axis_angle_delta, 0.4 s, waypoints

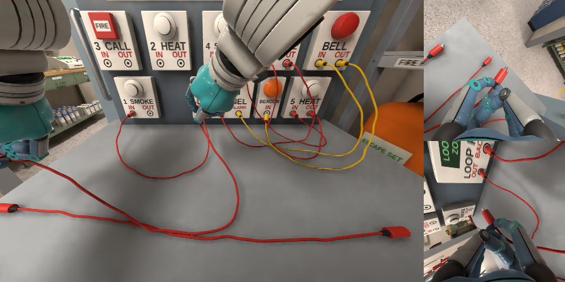R 471 26 137, 64 38 -67, -77 32 -56, 0, tips 0 24 80, 8 0 124, 0 -5 97, -8 0 124. L 335 309 112, 3 60 -80, -4 80 60, 0, tips 0 -23 79, 8 0 123, 0 6 96, -8 0 123. Base. Head 0 32. Camera 166 0 246, 85 0 -53, 0 -100 0

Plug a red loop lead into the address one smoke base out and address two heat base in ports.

right position: 0.9 1.8 1.2; thumb: 0.0 -0.1 0.4; index: -1.0 0.0 -0.6; middle: 0.0 -0.6 -1.0; ring: 1.0 0.0 -0.6
left position: 2.5 -1.3 -0.4; rotation: -0.04 -0.09 -0.99 15.3; thumb: 0.0 0.0 0.4; index: -0.8 0.0 -0.4; middle: 0.0 0.6 -1.0; ring: 0.9 0.0 -0.5
base: 0.0 0.0 0.0
